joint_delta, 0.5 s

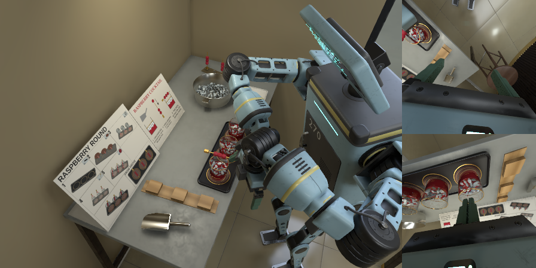R joints 110 14 -109 118 -112 97 -40, 401 -79 1006, 44 -32 -84, 57 82 -1, 2. L joints 124 39 -92 102 109 -97 63, 439 177 1188, 0 0 -100, 1 100 0, 110. Torso joints 500. Base. Camera 688 632 1970, -14 -66 -74, -98 20 1

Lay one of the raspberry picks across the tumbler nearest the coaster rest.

R475482475484470496521498 B500500500
